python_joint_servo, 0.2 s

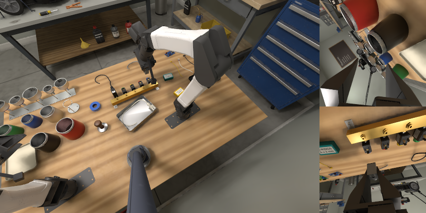R joints 10 -12 123 41 97 15, 353 -258 921, 50 -3 -87, 11 99 3, 21. L joints -48 -12 133 47 27 -29, 302 356 931, 72 -53 -45, 13 74 -66, 75. Camera -107 -36 1446, 39 -27 -88, -56 -83 0
right.servo_j([0.170, -0.217, 2.138, 0.713, 1.686, 0.258])
right.gripper.move(0.021)
left.servo_j([-0.831, -0.202, 2.322, 0.816, 0.480, -0.501])
left.gripper.move(0.075)

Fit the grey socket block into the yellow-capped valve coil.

right.servo_j([0.169, -0.239, 2.106, 0.720, 1.690, 0.254])
right.gripper.move(0.011)
